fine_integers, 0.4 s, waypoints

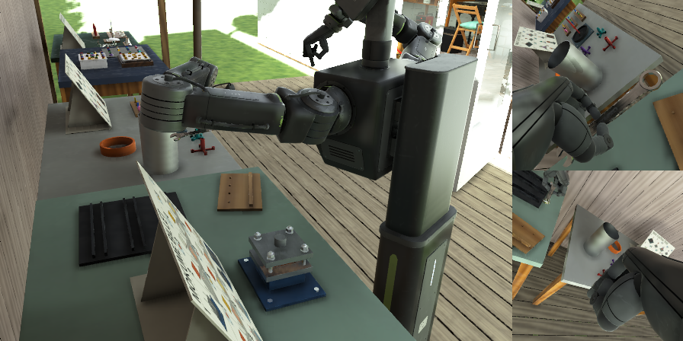R 380 -200 312, 0 0 -100, 77 64 0, 0, tips 18 37 68, 14 40 105, 5 37 63, -8 34 55, -18 32 50. L 467 194 166, -8 4 -100, -91 41 9, 3, tips 16 -27 91, 15 -47 92, 5 -38 53, -8 -36 47, -18 -35 43. Base. Camera -487 974 619, 62 -66 -42, -73 -69 0
37959,-19990,31181,-13396,-28413,-8,0,1818,3697,6757,1443,4020,10462,512,3654,6259,-845,3375,5520,-1846,3248,5036,46670,19442,16601,16704,-26040,-1233,277,1627,-2700,9098,1543,-4724,9155,524,-3751,5285,-816,-3554,4735,-1826,-3511,4285,0,0,0

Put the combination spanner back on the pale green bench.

37692,-19848,31291,-13407,-28433,16,0,1869,3770,6844,1426,4035,10468,518,3699,6259,-848,3376,5512,-1842,3249,5029,46438,19564,16707,16708,-26046,-1189,2,1732,-3407,8696,1650,-4304,9003,522,-3755,5282,-823,-3568,4725,-1797,-3493,4342,1028,-314,-125
